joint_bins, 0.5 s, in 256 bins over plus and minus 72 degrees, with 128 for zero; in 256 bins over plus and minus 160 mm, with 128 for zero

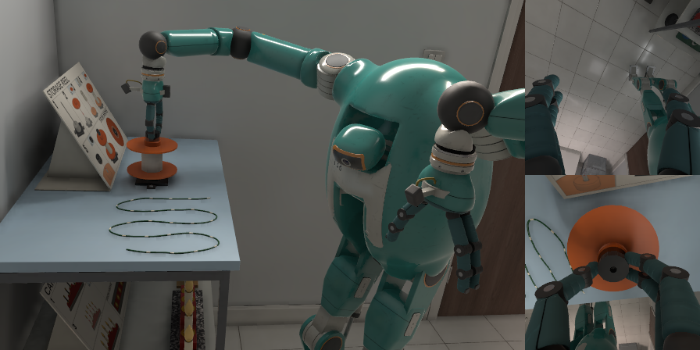R joints 74 87 -65 86 98 -89 136, 459 -466 144, 0 0 -100, -48 -88 0, 29, tips 0 -24 145, 12 23 147, -12 22 146. L joints 62 103 -45 127 -72 89 -47, 315 364 185, 0 0 -100, 0 -100 0, 126, tips 0 75 145, 12 -74 147, -12 -74 147. Torso joints 487. Base. Camera 897 756 554, -52 -77 -37, -85 52 9

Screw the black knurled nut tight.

127 128 130 128 127 127 154 79 128 116 130 128 137 130 128 137 130 128 128 128 128 128 128 128 255 128 128 128 128 128 128 128 128 128 128 128 128 128
